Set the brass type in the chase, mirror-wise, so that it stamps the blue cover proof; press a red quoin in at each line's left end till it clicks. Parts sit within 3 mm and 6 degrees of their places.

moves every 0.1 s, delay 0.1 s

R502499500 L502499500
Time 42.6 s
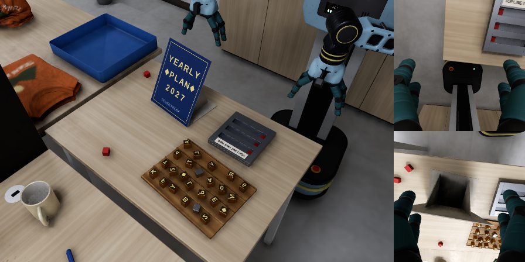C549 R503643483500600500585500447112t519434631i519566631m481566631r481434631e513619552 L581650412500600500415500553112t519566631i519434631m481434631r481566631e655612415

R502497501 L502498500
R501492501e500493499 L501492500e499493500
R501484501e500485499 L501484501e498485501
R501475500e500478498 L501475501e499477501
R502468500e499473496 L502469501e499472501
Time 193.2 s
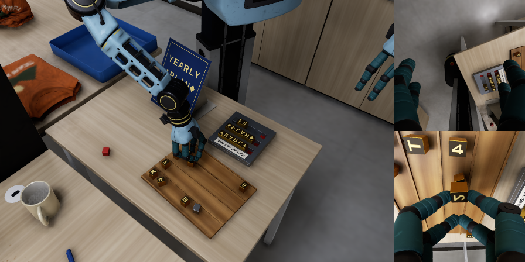C549 R497691396524597490550497587016t519484630i519516631m481505627r481493628e433588428 L608619393500600500412500452112t519566631i519434631m481434631r481566631e642581460

R534499529502445499500
R533499529502445499500
R531499529502445500500i500478490m500491496r500510495
R531499529503445501500
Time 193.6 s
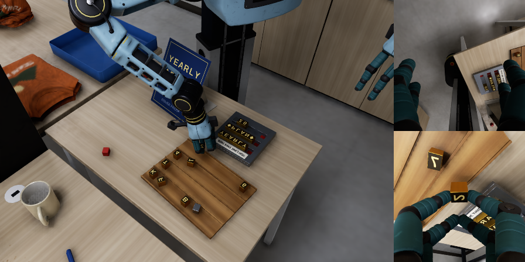C549 R508691405525596508490494599016t519484630i519516631m481505627r481493628e438591419 L608619393500600500412500452112t519566631i519434631m481434631r481566631e642581460

R530499529502445501500e531513463
R529499529502445501500e537512461
R528499528502445501500
R527499527502445502500
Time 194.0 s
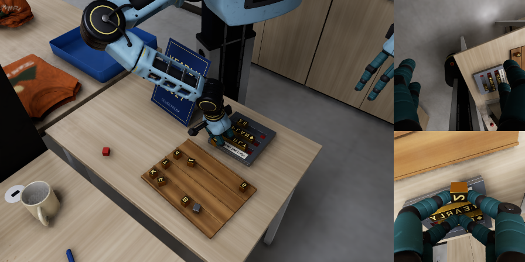C549 R518691415514596523434491574016t519484630i519516631m481505627r481493628e449596407 L608619393500600500412500452112t519566631i519434631m481434631r481566631e642581460

R526499527501445502500
R526499526501446502500
R526499525500446502500e560510471
R525499524500446502500e565508475
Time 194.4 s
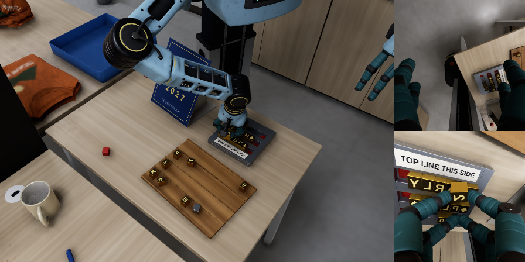C549 R526691423495596528403488521016t519484630i519516631m481505627r481493628e467600396 L608619393500600500412500452112t519566631i519434631m481434631r481566631e642581460

R525499523500445502500
R525499522500446502500
R525500522499447502500
R524501520499450501500
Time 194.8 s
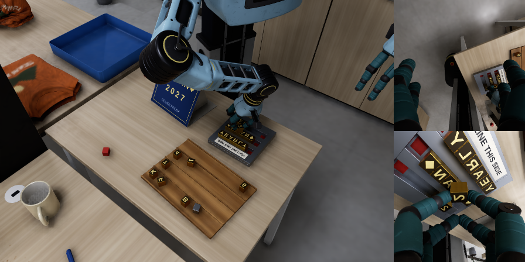C549 R534691430477596519409486461016t519484630i519516631m481505627r481493628e489602391 L608619393500600500412500452112t519566631i519434631m481434631r481566631e642581460

R519502516499459501500
R514503511499471500500
R507502506499484500500
R503501503
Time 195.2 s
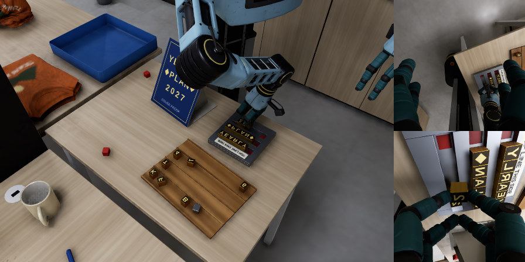C549 R540692435470595506435484425016t519484630i519516631m481505627r481493628e503604391 L608619393500600500412500452112t519566631i519434631m481434631r481566631e642581460

hold
hold
hold
R499505502
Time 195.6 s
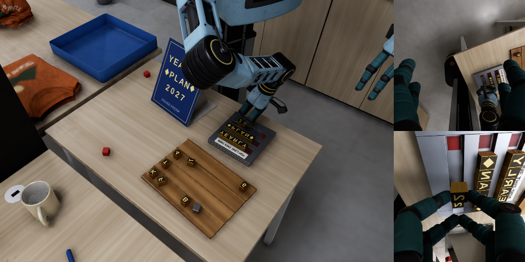C549 R540692435470595504438484423016t519484630i519516631m481505627r481493628e503604391 L608619393500600500412500452112t519566631i519434631m481434631r481566631e642581460

R498510503
R498513503
R498511502501500499500
R500507502
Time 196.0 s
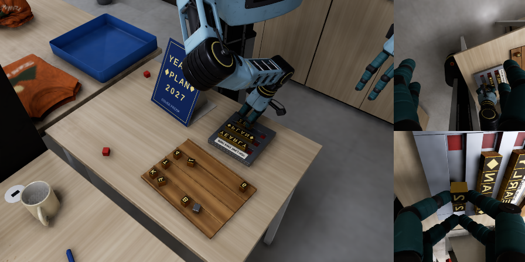C549 R540696436470595505438484423016t519484630i519516631m481505627r481493628e504606392 L608619393500600500412500452112t519566631i519434631m481434631r481566631e642581460

R500504502502500498500
R500502501505500496500
R498502499508500493500
R497504498509500492500
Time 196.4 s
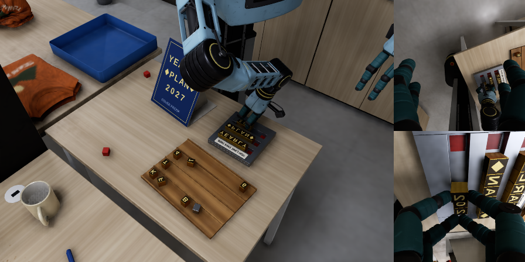C549 R540697436474596509437490423016t519484630i519516631m481505627r481493628e501607392 L608619393500600500412500452112t519566631i519434631m481434631r481566631e642581460

R496506499508500493500
R496505501505500495500
hold
R498501502501500499500
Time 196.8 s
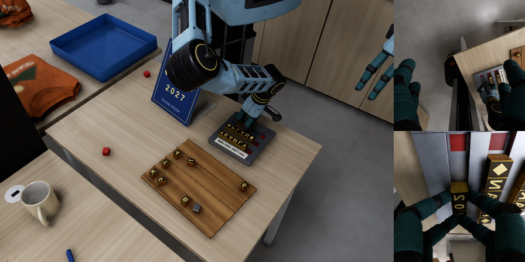C549 R539699435480597516437500422016t519484630i519516631m481505627r481493627e495606391 L608619393500600500412500452112t519566631i519434631m481434631r481566631e642581460

hold
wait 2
R500499501
hold
hold
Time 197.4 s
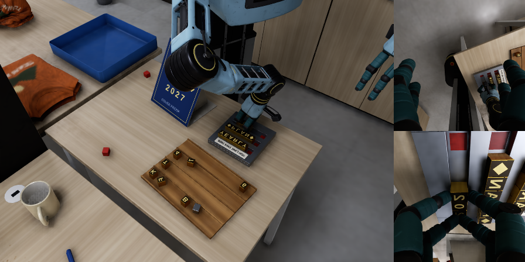C549 R539699435480597516437500422016t519484630i519516631m481505627r481493627e494606391 L608619393500600500412500452112t519566631i519434631m481434631r481566631e642581460

hold
R500500501t500510496i500481492m500493496r500508496
R499500501t500504499i500492498m500497499r500503499
Rt500499500i500501500m500501500r500499500
R499501502t500497500i500503500m500503500r500497500
R499501502t500496500i500505500m500505500r500495500
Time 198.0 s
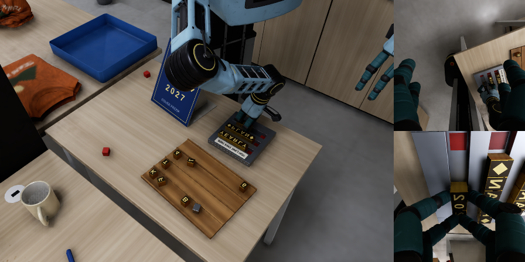C549 R539699435480597516437500422019t519482631i519517631m481506628r481492628e494606391 L608619393500600500412500452112t519566631i519434631m481434631r481566631e642581460

hold
Ri500504500
Rt500501500i500504500r500497501
Rt500501500m500502501
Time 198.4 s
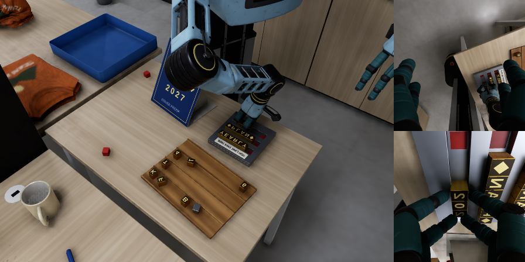C549 R539699436480597516437500422025t519479631i519521631m481509627r481488628e494606392 L608619393500600500412500452112t519566631i519434631m481434631r481566631e642581460

Rr500499500
Ri500503501m500503501
hold
R499499500
R499497500
R499494500m500502501
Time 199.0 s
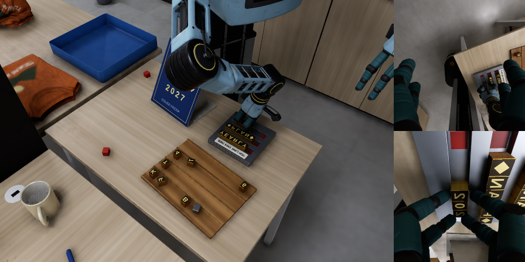C549 R538699436480597516437500422025t519480631i519521631m481511627r481487628e494606391 L608619393500600500412500452112t519566631i519434631m481434631r481566631e642581460

R500490501i500503500m500500501
R500485501i500503500m500499500
R495484497500504500500i500501500m500504501r500496501
R488484492501509501500t500499500i500499500m500507502r500494502
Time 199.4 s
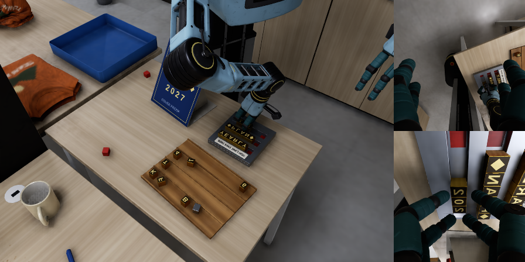C549 R538695435480597516437500422028t519480631i519524631m481511628r481487628e493604391 L608619393500600500412500452112t519566631i519434631m481434631r481566631e642581460

R473488481502521502500i500498500m500508502r500493503
R458491470504533503500m500507502r500494503
R446494460505542504500t500499501
R440497455506547504500m500503501r500497501
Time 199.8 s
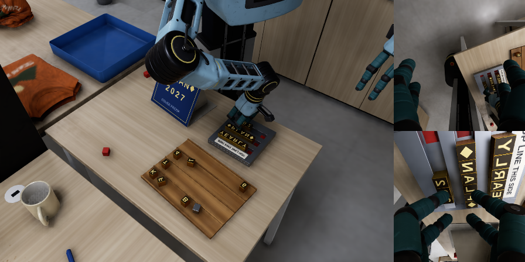C549 R529691429484596524419501441027t519479631i519523631m481519630r481481631e473599393 L608619393500600500412500452112t519566631i519434631m481434631r481566631e642581460

R438498453506549503500t500499500
R438499451506550503500
R438501451506550501500m500501500
R440503452506548501500
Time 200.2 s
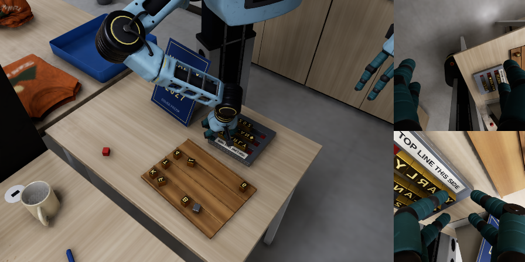C549 R510691413498593537400501492028t519478631i519522631m481521631r481479631e448594408 L608619393500600500412500452112t519566631i519434631m481434631r481566631e642581460

R449507460505540500500
R462510470503529500500
R478509483502517500500
R490506492
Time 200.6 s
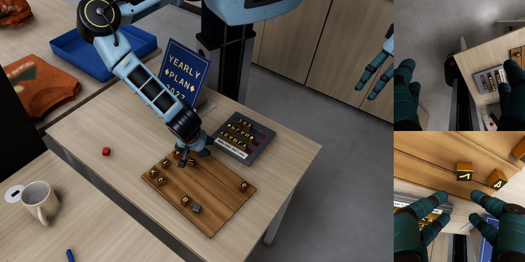C549 R494693400515591539407500536028t519478631i519522631m481522631r481478631e441592415 L608619393500600500412500452112t519566631i519434631m481434631r481566631e642581460

R497502498
hold
hold
R503501503499498500500
